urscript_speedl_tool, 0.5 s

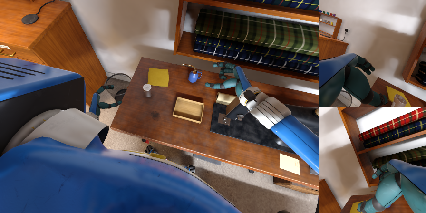R 199 434 343, -79 44 44, 41 -16 90, 49, tips 15 3 124, 16 91 125, 6 44 74. L -216 594 349, 76 34 55, 49 26 -83, 69, tips 15 -5 124, 21 -89 125, 4 -89 125. Camera 752, 0 90 44, 100 0 0

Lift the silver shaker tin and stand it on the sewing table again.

speedl(in_tool([-0.067, -0.032, 0.169, 0.34, -0.42, 0.01]), a=5) # right
rq_move(122) # right
set_thumb([0.000, 0.000, 0.000]) # right
set_index([0.000, 0.000, 0.000]) # right
set_middle([0.000, 0.000, 0.000]) # right
speedl(in_tool([-0.049, 0.005, 0.180, -0.17, -0.35, -0.30]), a=5) # left
rq_move(70) # left
set_thumb([0.000, 0.000, 0.000]) # left
set_index([0.000, 0.000, 0.000]) # left
set_middle([0.000, 0.000, 0.000]) # left
